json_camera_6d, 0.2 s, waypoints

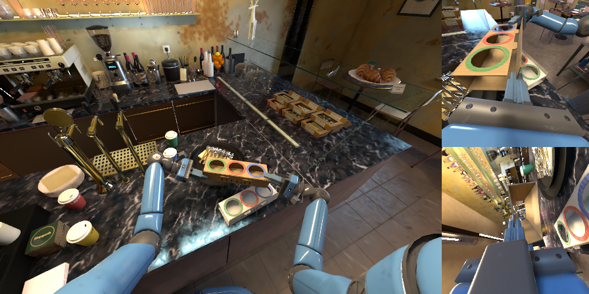R 212 136 735, -89 -33 32, -7 79 60, 1. L -76 137 737, 90 35 25, -13 77 -63, 1. Base. Head -5 43. Camera 1716, 0 -73 -69
{"right": {"position": [0.212, 0.136, 0.735], "rotation": [0.454, -0.513, 0.729, -0.073, 0.794, 0.604], "gripper": 0.001}, "left": {"position": [-0.076, 0.137, 0.737], "rotation": [0.412, -0.533, -0.739, -0.129, 0.768, -0.627], "gripper": 0.001}, "base": [0.000, 0.000, 0.000], "head": [-0.080, 0.759]}

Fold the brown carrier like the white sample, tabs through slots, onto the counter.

{"right": {"position": [0.213, 0.139, 0.733], "rotation": [0.455, -0.559, 0.694, -0.068, 0.755, 0.653], "gripper": 0.000}, "left": {"position": [-0.075, 0.139, 0.739], "rotation": [0.416, -0.563, -0.714, -0.131, 0.740, -0.660], "gripper": 0.000}, "base": [0.000, 0.000, 0.000], "head": [-0.080, 0.759]}
